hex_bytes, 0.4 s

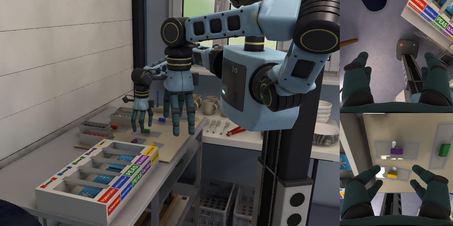R -115 508 1338, 0 100 -1, 32 1 95, 64, tips 18 -40 131, 19 40 131, -19 40 131, -19 -40 131. L 23 281 780, 0 100 0, -19 0 98, 112, tips 19 66 131, 19 -66 131, -19 -66 131, -19 66 131. Base. Camera 619, 0 32 95, 100 -1 0

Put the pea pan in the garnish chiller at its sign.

76FCD47EA8008008006CA800800800800800800800800800800800800800800800800800800000800800800800800800800800800800800800800800800
